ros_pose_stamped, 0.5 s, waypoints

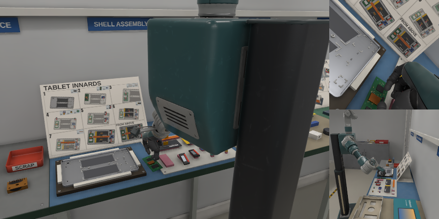R 404 -94 26, -1 -6 -100, 99 -16 0, 12, tips 18 28 107, 17 66 108, 7 44 74, -10 40 66, -22 39 59. Base. Camera -290 382 530, 74 -57 -35, -61 -79 0
pose: {position: {x: 0.4041, y: -0.0942, z: 0.0264}, orientation: {x: 0.761, y: 0.648, z: -0.024, w: 0.022}}
gripper: {position: 0.0117}
thumb: {thumb_x: 0.0176, thumb_y: 0.0279, thumb_z: 0.1068}
index: {index_x: 0.0175, index_y: 0.0656, index_z: 0.1081}
middle: {middle_x: 0.0066, middle_y: 0.0435, middle_z: 0.0741}
ring: {ring_x: -0.0101, ring_y: 0.0400, ring_z: 0.0660}
little: {little_x: -0.0216, little_y: 0.0390, little_z: 0.0593}
base: {forward: 0.0000, left: 0.0000, turn_left: 0.000}

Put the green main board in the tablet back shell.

pose: {position: {x: 0.4048, y: -0.0973, z: -0.0013}, orientation: {x: 0.763, y: 0.644, z: -0.046, w: 0.032}}
gripper: {position: 0.0114}
thumb: {thumb_x: 0.0176, thumb_y: 0.0277, thumb_z: 0.1069}
index: {index_x: 0.0175, index_y: 0.0659, index_z: 0.1082}
middle: {middle_x: 0.0066, middle_y: 0.0436, middle_z: 0.0737}
ring: {ring_x: -0.0102, ring_y: 0.0401, ring_z: 0.0657}
little: {little_x: -0.0214, little_y: 0.0390, little_z: 0.0585}
base: {forward: -0.0002, left: -0.0001, turn_left: 0.000}
